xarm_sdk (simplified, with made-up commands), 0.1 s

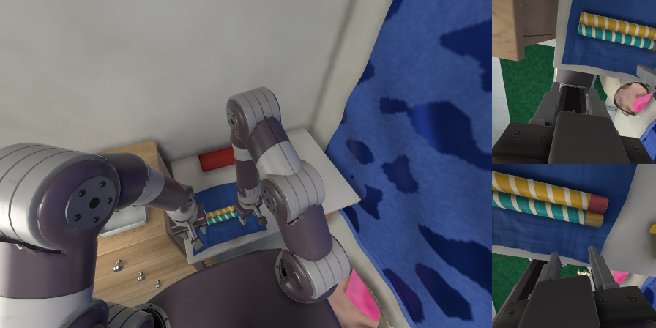R 320 -147 74, -1 0 -100, 36 -93 -1, 46. L 283 46 188, 1 1 -100, -2 -100 -1, 46. Base. Head -20 52. Camera 12 -26 828, 58 -21 -79, -34 -94 0
right.set_servo_cartesian([319.7, -147.3, 73.8, -179.6, 0.5, 21.0])
right.set_gripper_position(419)
left.set_servo_cartesian([282.8, 46.1, 188.4, -179.4, -0.3, -1.1])
left.set_gripper_position(412)
base.move(0.0, 0.0, 0.0)
head.move(-20.0, 52.0)

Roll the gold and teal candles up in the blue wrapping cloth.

right.set_servo_cartesian([311.1, -150.5, 69.5, -179.6, 0.5, 14.5])
right.set_gripper_position(392)
left.set_servo_cartesian([290.8, 24.2, 151.1, -179.9, -0.2, -1.1])
left.set_gripper_position(385)
base.move(0.1, 0.0, 0.0)
